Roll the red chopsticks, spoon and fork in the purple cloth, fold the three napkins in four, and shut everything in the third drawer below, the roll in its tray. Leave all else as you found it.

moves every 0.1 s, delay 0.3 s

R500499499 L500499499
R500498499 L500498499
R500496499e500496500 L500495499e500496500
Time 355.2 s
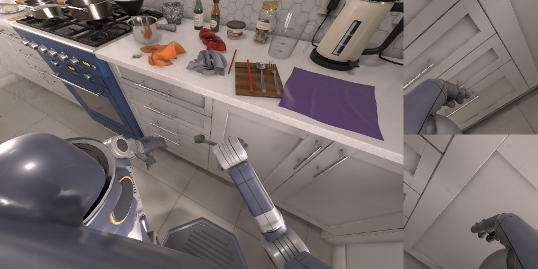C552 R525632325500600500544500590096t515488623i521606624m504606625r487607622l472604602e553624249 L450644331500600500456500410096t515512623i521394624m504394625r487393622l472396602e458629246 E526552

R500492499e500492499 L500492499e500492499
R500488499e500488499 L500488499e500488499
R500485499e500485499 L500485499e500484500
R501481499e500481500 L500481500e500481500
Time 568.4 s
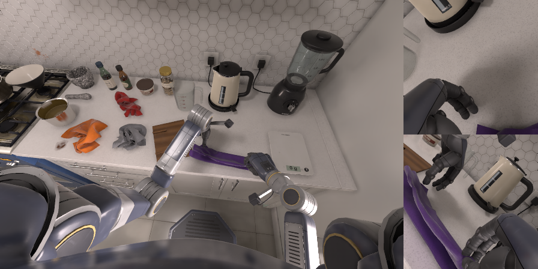C557 R546647306491595530473469591000t516546622i521559625m504558624r487555621l472557609e544615193 L502654340497596471492471405037t515479624i524427625m506427625r490460566l478461560e457625272 E506557

L499501497t500497500i500502500m500503500r500500499l500500499
L499500496t500500501r500500501l500500501
L500500495t500497500i501504500m500504500
L500500495t500496500i500504500m500504500
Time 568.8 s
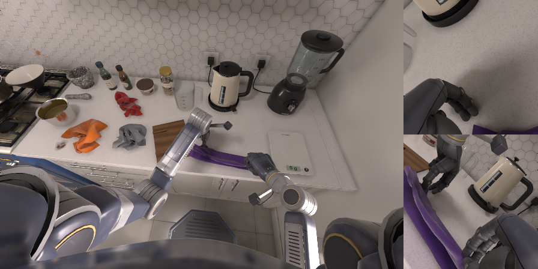C557 R546647306491595530473469591000t516546622i521559625m504558624r487555621l472557609e544615193 L501658340498596471494470405031t515475624i523430625m506429625r490460565l479461559e456625271 E506557

L499500495t500496500i500504500m500504500
L499500495t500496500i500504500m500504500
L500500495i500501500m500501500
L500500495t500492498i499504499m500503499r500500498l500500498
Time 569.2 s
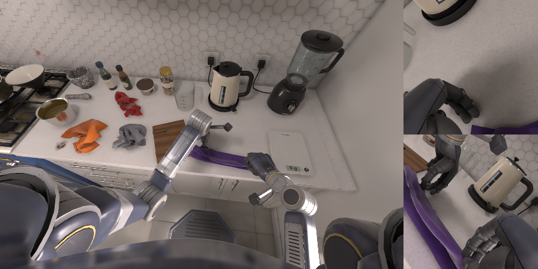C557 R546648306491595530473469591000t516546622i521559625m504558624r487555621l472557609e544615193 L501658339498596471494471405023t515472624i524434625m506434625r490460566l479461560e456626269 E506557

Lt501486496i499507498m500506498r500500497
Lt501485495i499507498m500507497r500500497l501500497
Li499505499r500500497
Lt499511504i501495502m500496503r500500502l500500502
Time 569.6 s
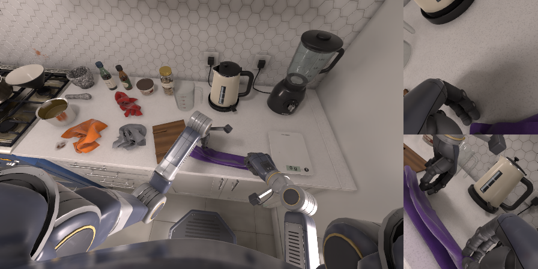C557 R546647306491595530473469591000t516546622i521559625m504558624r487555621l472557609e544615193 L501658337498596471494471405009t515463623i523440624m506439624r490460564l479461558e455626268 E506557

Lm500495503r500500502l500500502
hold
Lr500500502l500500501
hold
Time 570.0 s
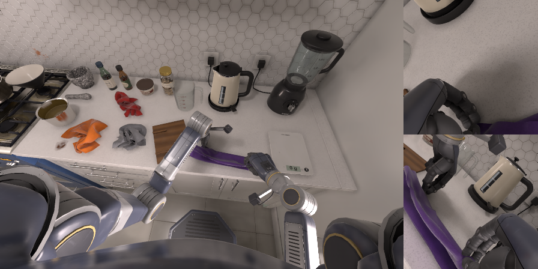C557 R546648306491595530473469591000t516546622i521559625m504558624r487555621l472557609e544615193 L501658337498596471494471405006t515461623i523441625m506440624r490460564l479461558e455626268 E506557

hold
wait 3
L500498500
L500496501t500502499i500498500m500498500
L500492503
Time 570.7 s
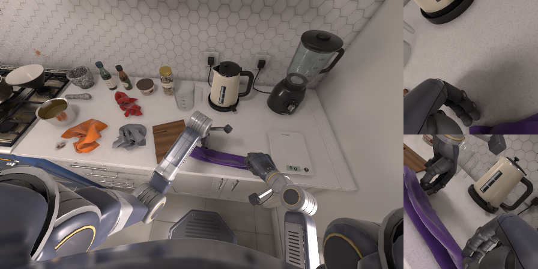C557 R546647306491595530473469591000t516546622i521559625m504558624r487555621l472557609e544615193 L501658337498596471494471405015t515468625i524438625m506438625r490460566l479461559e455626268 E506557

L501490504t500503500i500497500m500497500
L501489504t500505500i500496500m500495500
L501490503500501500500t500505500i500496500
L502490501500503500500t500507500i500493500m500493500
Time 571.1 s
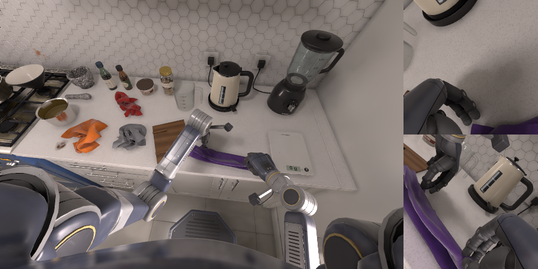C557 R546647306491595530473469591000t516546622i521559625m504558624r487555621l472557609e544615193 L502655338498596471494471405019t515470624i524436625m506436625r490460566l479461559e456626270 E506557

L503492499499504500500t500504500i500496500m500497500
L503494498499504500500t500508500i500492500m500493500
L504494497499505500500t500504500i500497500m500497500
L504494497499505500500t500509500i500492500m500491500
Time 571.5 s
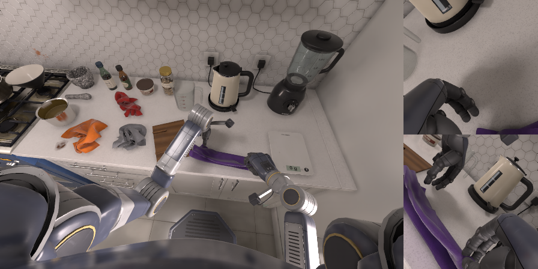C557 R546647306491595530473469591000t516546622i521559625m504558624r487555621l472557609e544615193 L502652339497595470491470405032t515476624i524430625m506430625r490460566l479461559e457625272 E506557

L503494497499505500500t500503500i500497500m500497500
L503495496499505500500t500508500i500492500m500492500
L503495495499505500500t500503500i500497500m500497500
L504498494499505500500t500508500i500492500m500492500
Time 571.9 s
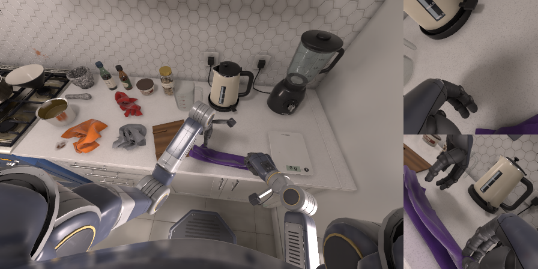C557 R546647306491595530473469591000t516546622i521559625m504558624r487555621l472557609e544615193 L504650339495595469484469406046t515484624i524423625m506422625r490460566l479461559e458624274 E506557

L504500493499504500500t500503500i500497500m500497500
L504502492499505500500t500508500i500493500m500493500
L504503492500505500500t501503500i500497500m500497500
L504503491500505500500t501507500i500493500m500493500
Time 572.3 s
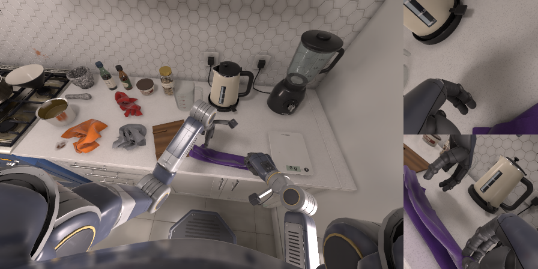C557 R546648306491595530473469591000t516546622i521559625m504558624r487555621l472557609e544615193 L506649336492594468477467408061t514491624i524415625m506415625r490460566l479461559e458624274 E506557

L504503491500505500500t500503500i500497500m500497500
L503504492499504500500t500506500i500495500m500495500
L503503493499504500500
L502502494500503500500
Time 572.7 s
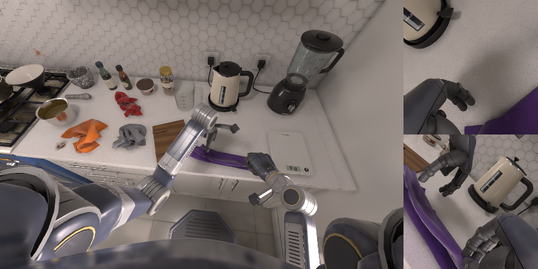C557 R546648306491595530473469591000t516546622i521559625m504558624r487555621l472557609e544615193 L507650333490594468471467410072t515496624i524409626m506409625r490460566l479461559e458624273 E506557

L502501496500502500500
hold
hold
hold
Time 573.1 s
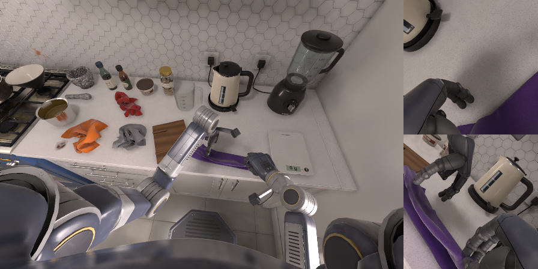C557 R546648306491595530473469591000t516546622i521559625m504558624r487555621l472557609e544615193 L509651331488594468466466412080t515501624i524406626m506406625r490460566l479461559e457625272 E506557

L497500499500499500500t500502500i500497500m500497500
L495500500499497500500t500504500i500496500m500495500
L493500501499495500500t500504500i500496500m500495500
L492500501498494501500t500503500i500497500m500496500
L491501501498494501500t500504500i500496500m500496500
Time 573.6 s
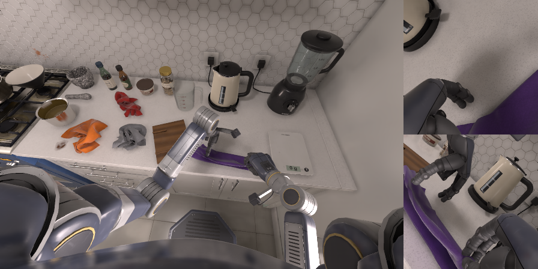C557 R546648306491595530473469591000t516546622i521559625m504558624r487555621l472557609e543615193 L508651331488594468467465412084t515502624i524404626m507404625r490460566l479461559e457625272 E506557

L490501502498494501500t500504500i500496500m500496500
L490501502498493500500t500504499i500497499m500496500
L491500502498493500500i500498499m500497500
L492501500498494501500
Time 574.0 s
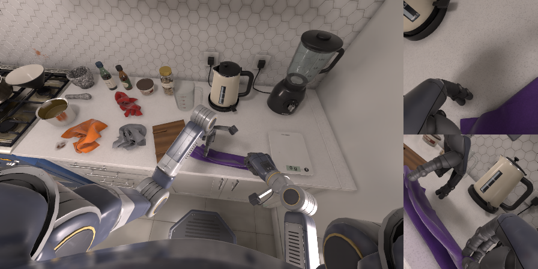C557 R546648306491595530473469591000t516546622i521559625m504558624r487555621l472557609e544615193 L505652331490593464475463411095t515508624i524398625m507399625r490460566l479461559e457625272 E506557

L493502500499496501500
L494503498500498500500
L496503497500499500500
L497502495
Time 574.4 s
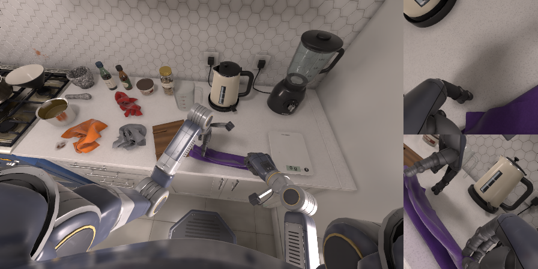C557 R546647306491595530473469591000t516546622i521559625m504558624r487555621l472557609e544615193 L502652332493591460484460410096t515511623i524399626m507395625r490460566l479461559e457625272 E506557

L497501493
L498500492
L499500491
L499500491
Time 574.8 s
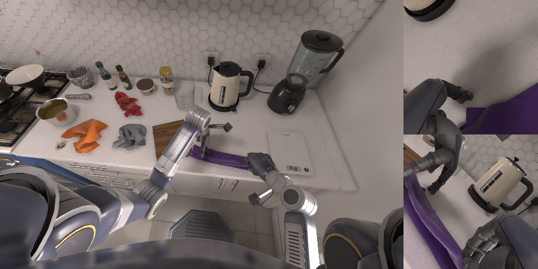C557 R546647306491595530473469591000t516546622i521559625m504558624r487555621l472557609e544615193 L500654331493591460485459410096t515511623i524399626m507395625r490460566l479461559e456625271 E506557

L498500491
L498500491
L498500491
L499500491
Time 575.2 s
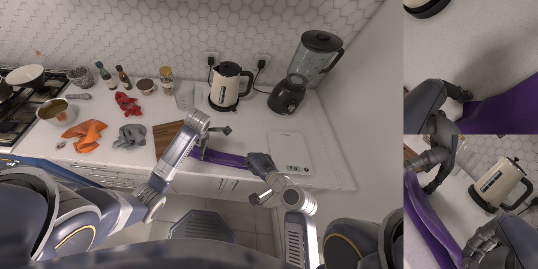C557 R546648306491595530473469591000t516546622i521559625m504558624r487555621l472557609e544615193 L500654328493592460485460410096t515511623i524399626m507395625r490460566l479461559e455626268 E506557

L499500492
L499500493
L499500494m499500500
hold
